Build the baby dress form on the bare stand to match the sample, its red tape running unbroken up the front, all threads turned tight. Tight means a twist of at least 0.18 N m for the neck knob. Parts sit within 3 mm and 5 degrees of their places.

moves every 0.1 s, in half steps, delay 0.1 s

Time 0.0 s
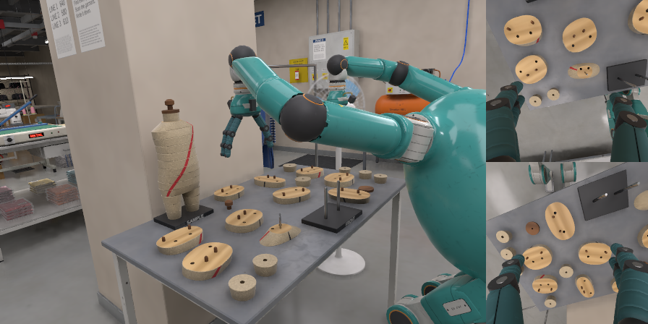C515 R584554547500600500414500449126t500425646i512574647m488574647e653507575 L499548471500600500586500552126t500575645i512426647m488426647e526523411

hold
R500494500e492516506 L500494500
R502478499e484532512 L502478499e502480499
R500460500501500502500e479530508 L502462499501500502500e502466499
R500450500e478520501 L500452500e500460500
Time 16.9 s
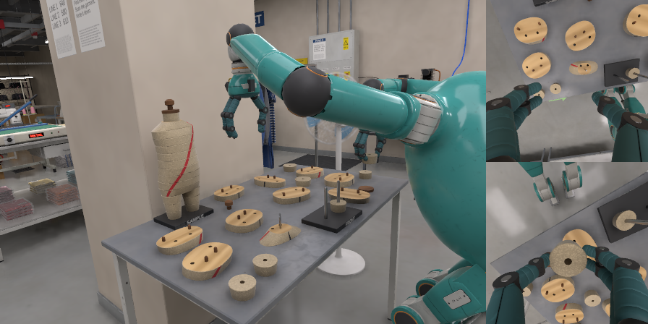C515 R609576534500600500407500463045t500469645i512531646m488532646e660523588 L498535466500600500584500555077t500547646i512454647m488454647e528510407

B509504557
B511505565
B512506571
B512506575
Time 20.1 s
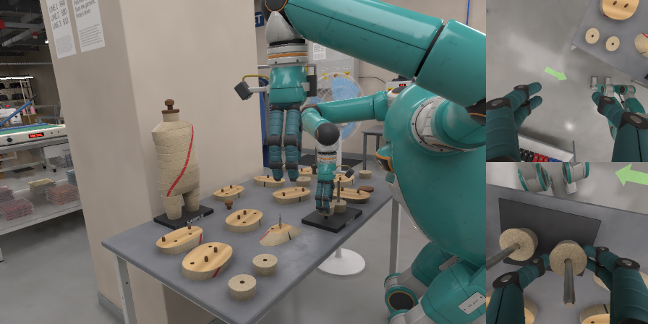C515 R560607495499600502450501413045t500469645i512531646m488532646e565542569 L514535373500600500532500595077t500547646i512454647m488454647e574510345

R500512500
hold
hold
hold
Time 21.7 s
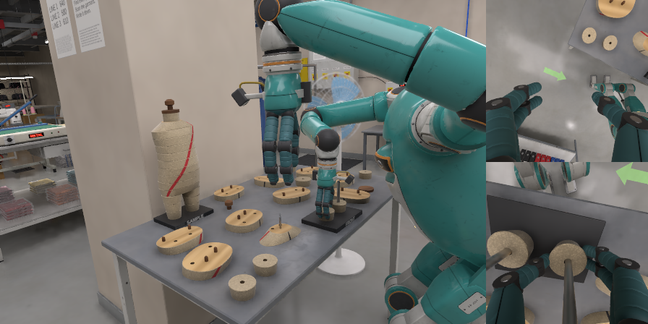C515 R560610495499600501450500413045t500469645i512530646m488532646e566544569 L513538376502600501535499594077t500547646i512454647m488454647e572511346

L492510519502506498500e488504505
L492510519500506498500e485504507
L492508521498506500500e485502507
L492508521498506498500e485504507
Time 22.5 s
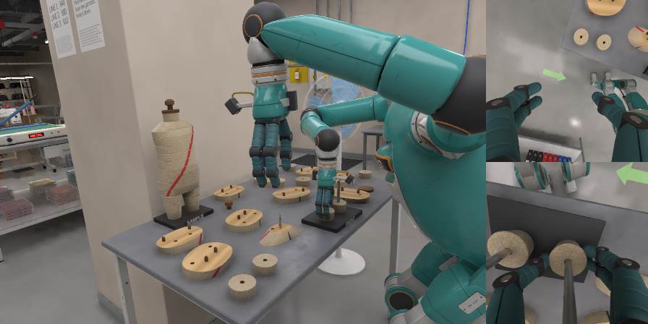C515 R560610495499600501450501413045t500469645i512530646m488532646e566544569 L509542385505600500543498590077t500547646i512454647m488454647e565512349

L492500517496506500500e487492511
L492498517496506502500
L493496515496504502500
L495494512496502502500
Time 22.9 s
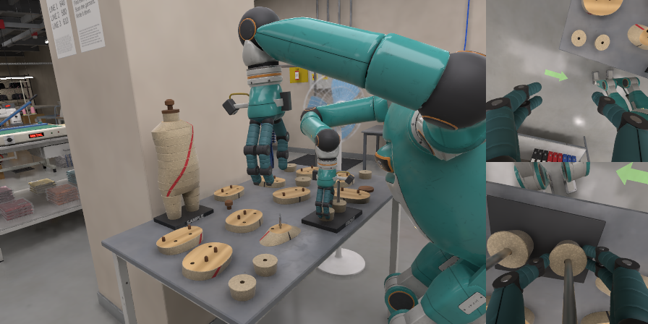C515 R560610495499600501450501413045t500469645i512530646m488532646e566544569 L508542389504600497548501588077t500547646i512454647m488454647e563510352

L495492508496502502500
L495492506496502502500
L496490502496500502500e497482506
L498488498494498501500e499488506
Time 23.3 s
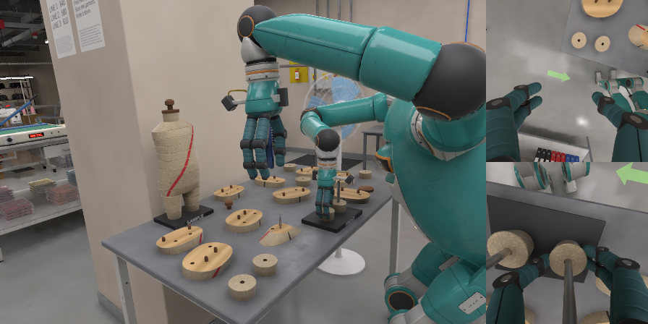C515 R560610495499600501450501413045t500469645i512530646m488532646e566544569 L507540391503600494549504587077t500547646i512454647m488454647e562507354

L498488496496498502500e498494504
L501490492496496502500e500502502
L501486490498496504500e502502500
L503488486498496504500e502504496
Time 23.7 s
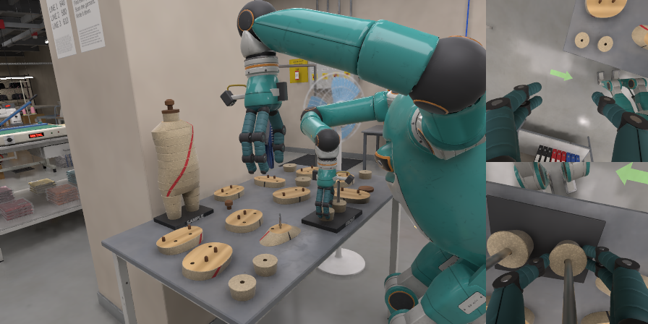C515 R560610495499600501450501413045t500469645i512530646m488532646e566544569 L506538390502600490547508588077t500547646i512454647m488454647e561506354

L503488484498494502500e503506494
L504488482498492502500e500508496
Re500500500 L506490480500492502500e544442502
Re500500500 L508492481502494502500e552436501
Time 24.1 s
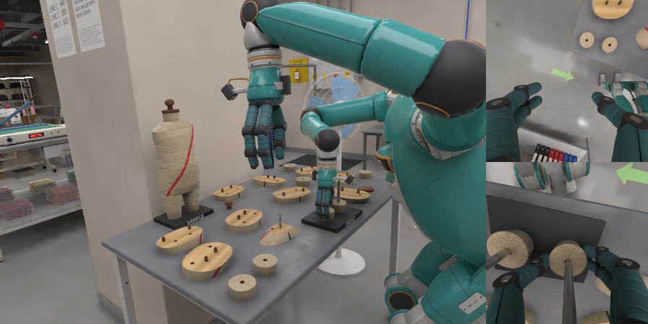C515 R560610495499600501450501413045t500469645i512530646m488532646e566544569 L507535387501599489544510589077t500547646i512454647m488454647e562507353

Re500502500 L510492475502492502500e558434499
L519490470502492502500e532500483
L523490464504490502500e538498477
L524486458504486504500e538496477
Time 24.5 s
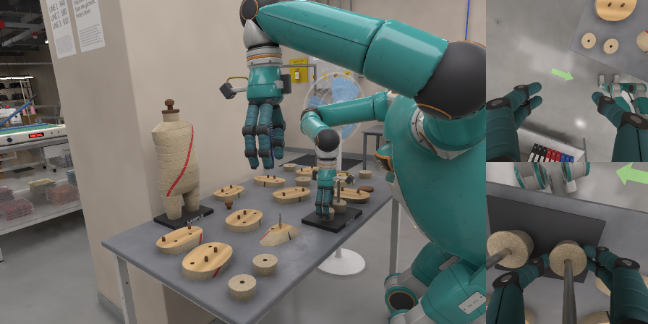C515 R560610495499600501450501413045t500469645i512530646m488532646e566544569 L507535385501599490541509591077t500547646i512454647m488454647e563507353

L524482454504484504500e542496476
L522482456506484505500e540494477
L517490463506488503500e530500483
Re498494500 L512498479506492501500e515508487
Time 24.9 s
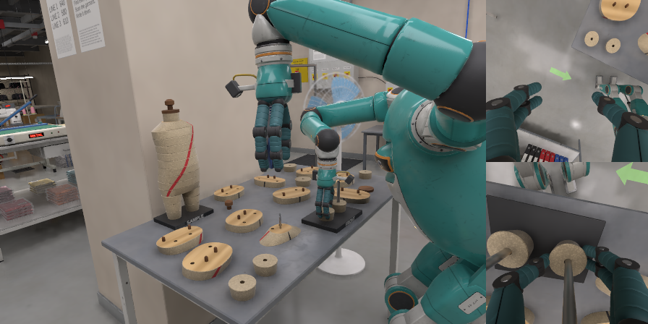C515 R560610495499600501450501413045t500469645i512530646m488532646e566544569 L510534379500600493534507594077t500547646i512454647m488454647e569508349

L507504489504494498500e509508493
L507506489504496498500e509508493
L507506491504496500500e509510493
L505504492504496500500e509510493
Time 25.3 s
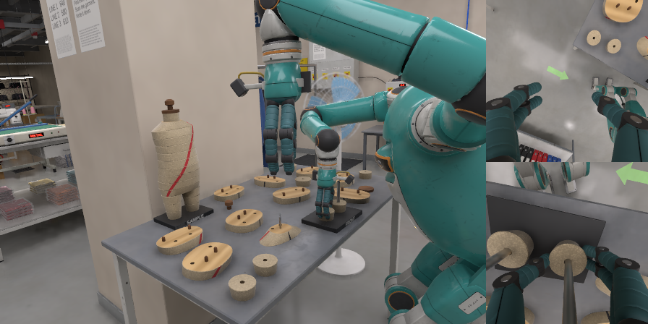C515 R560610495499600501450501413045t500469645i512530646m488532646e565543569 L513534375500600496529503596077t500547646i512454647m488454647e572509347

L505504492e506508495
L503504494504498498500e506508495
L502504496e504506496
L502502498e502504498
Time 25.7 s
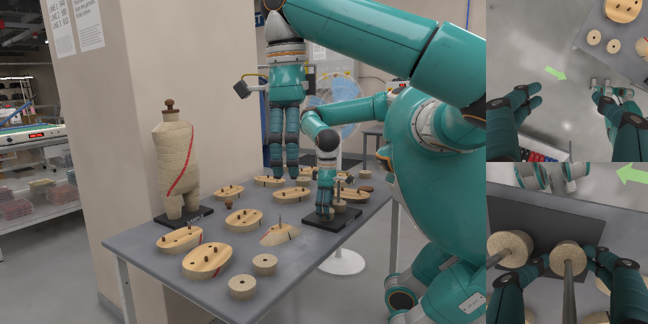C515 R560610495499600501450501413045t500469645i512530646m488532646e565543569 L514535374500600499527501596077t500547646i512454647m488454647e573511345

Le502502498
L500500500e500500500
Le500500500
Le500502500
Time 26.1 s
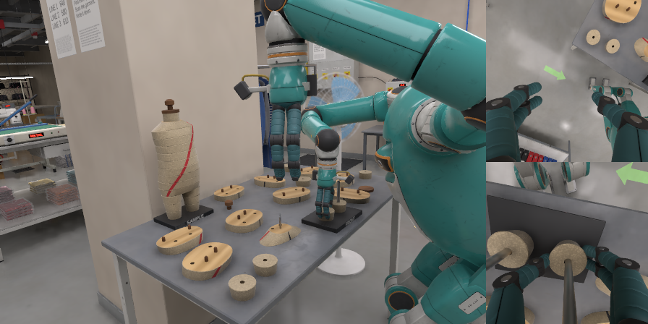C515 R560610495499600501450501413045t500469645i512530646m488532646e565543569 L514535373500600500527500596077t500547646i512454647m488454647e573511345

Le500502500
hold
hold
hold
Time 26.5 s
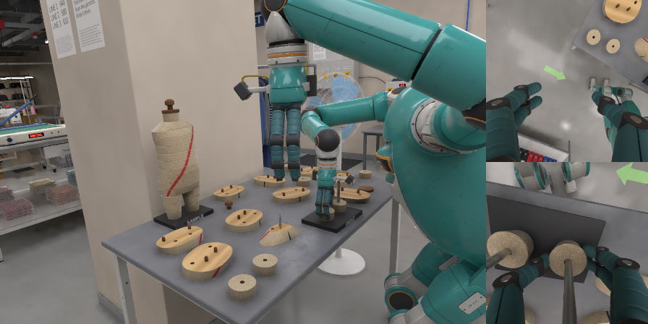C515 R560610495499600501450501413045t500469645i512530646m488532646e565543569 L514535373500600500527500596077t500547646i512454647m488454647e573511345

hold
L500502502
L498504504
L497504506500502500500
L495504508500504498500
L495506510e490506503
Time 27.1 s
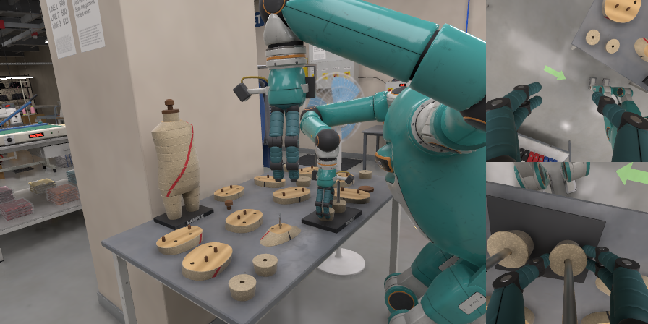C515 R560610495499600501450501413045t500469645i512530646m488532646e565543569 L514536374501600500528500596077t500547646i512454647m488454647e573511345

L495508512502504498500e490508503
L495508514e490506503
L493508513500504498500e488504505
L492508517500506500500e488502505
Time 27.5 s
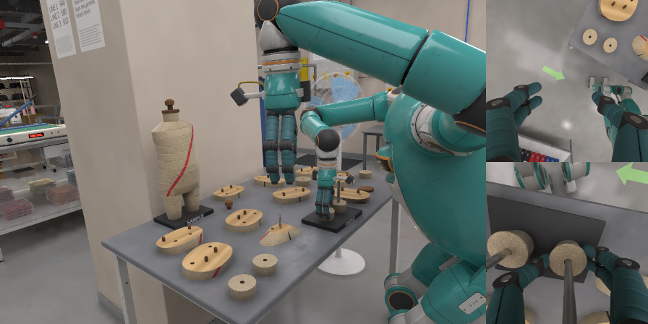C515 R560610495499600501450501413045t500469645i512530646m488532646e565543569 L513538377502600501530499595077t500547646i512454647m488454647e571512346

L492510517500506500500e485502507
L492508517498506498500e485504507
L492508519498506498500e485500509
L492506521500506500500e487500507
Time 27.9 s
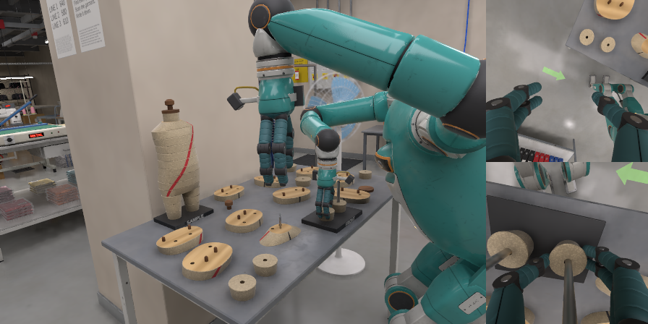C515 R560610495499600501450501413045t500469645i512530646m488532646e565543569 L511539381503600500535499594077t500547646i512454647m488454647e568513348

L492506521498506500500e485498509
L492502519498506500500e485494511
L492502519498504498500e485492511
L492502519496504500500e485492511
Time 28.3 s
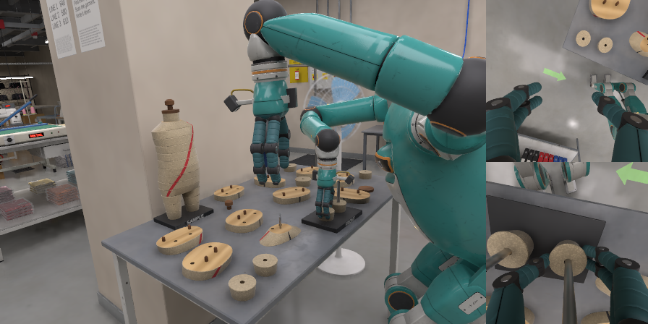C515 R560610495499600501450501413045t500469645i512530646m488532646e565543569 L509541385504600498539500592077t500547646i512454647m488454647e565512349

L492498517496504502500e489490509
L493498515496504502500e491488509
L493496513496504500500e493486509
L495494510496504500500
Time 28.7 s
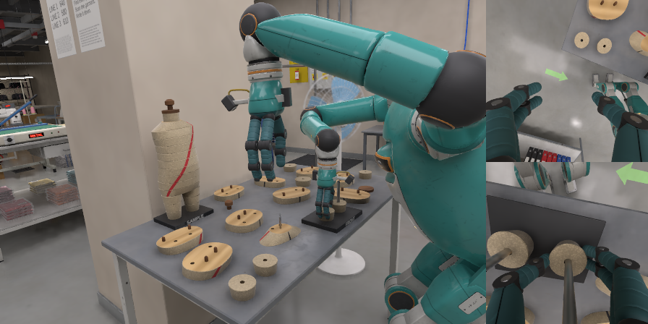C515 R560610495499600501450501413045t500469645i512530646m488532646e565543569 L507540389503600495542503591077t500547646i512454647m488454647e562510352

L495492506496502502500
L498490504496500502500
L498490502496498502500
L498490498496498504500e500488504
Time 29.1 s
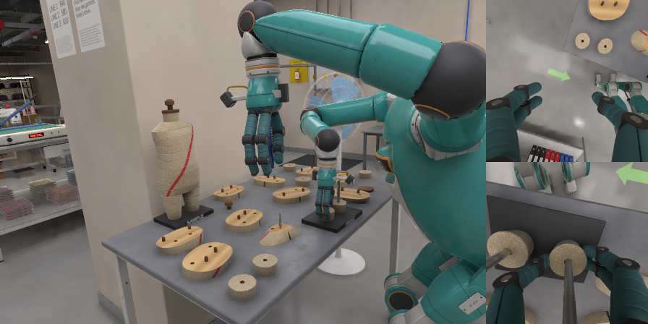C515 R560610495499600501450501413045t500469645i512530646m488532646e565543569 L507538390503600492543506590077t500547646i512454647m488454647e562507354

L498488496496498504500e502492502
L501488492496498502500e502498502
L503490488498496502500e500504500
L503488486498494502500e501508494
